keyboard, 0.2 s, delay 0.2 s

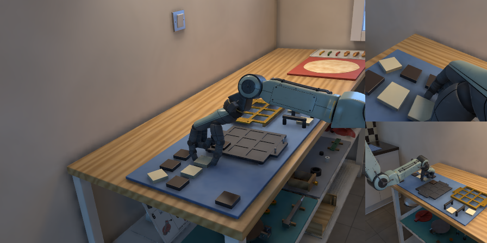R 19 528 947, -18 95 -27, -84 0 55, 30, tips 20 22 149, 20 90 150, 8 53 89, -13 49 79. Camera 559, -4 39 92, 100 9 0

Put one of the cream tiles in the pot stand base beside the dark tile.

> x18 thumb 1 4 -1 index 1 -4 -1 middle 0 0 -4 ring 0 0 -4
